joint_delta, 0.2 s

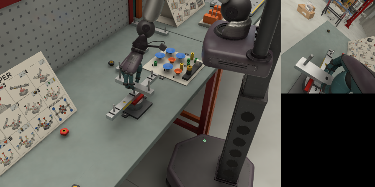R joints 11 54 42 117 -4 -1 -60, 399 259 134, -1 -1 -100, 25 97 -1, 25, tips 15 26 124, 24 66 126, 7 66 125, -10 43 56, -22 42 51. Torso joints 863. Base. Camera 35 1149 909, 27 -71 -65, -94 -35 0

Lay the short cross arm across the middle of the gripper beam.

R494527488492491485493486t503522493i498489497m499490496r500500500l501499501 B500500500
